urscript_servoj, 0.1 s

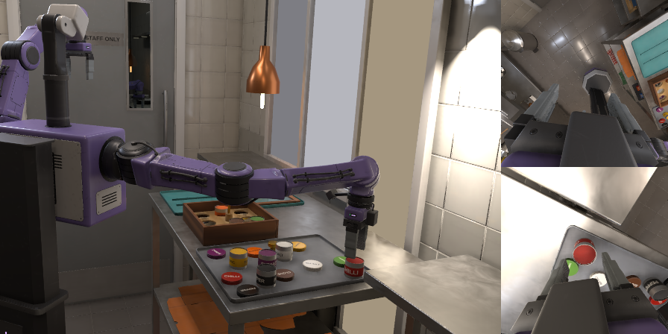R joints 109 101 80 49 43 117 -170, 229 -816 80, 0 1 -100, -98 20 0, 64. L joints 160 5 -4 51 51 -141 48, 499 309 472, 0 0 -100, 0 -100 0, 94. Torso joints 765. Base. Camera -972 -954 561, 91 34 -22, 36 -93 4
servoj([1.9054, 1.7639, 1.4030, 0.8556, 0.7456, 2.0353, -2.9636]) # right
rq_move(82) # right
servoj([2.7991, 0.0803, -0.0784, 0.8861, 0.8976, -2.4537, 0.8314]) # left
rq_move(0) # left
set_torso([0.765])
set_base([0.000, 0.000, 0.0000])

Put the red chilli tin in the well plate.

servoj([1.9108, 1.7620, 1.3829, 0.8487, 0.7615, 2.0111, -2.9534]) # right
